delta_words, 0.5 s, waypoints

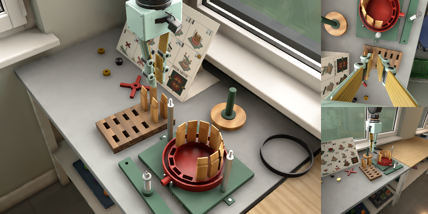R -19 678 802, 0 100 -2, -81 -1 -59, 17. Base. Camera 906, -1 71 71, 100 1 0

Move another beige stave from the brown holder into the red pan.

R left 8 down 94 away 15 tipaway 1 cw 4 B500500500
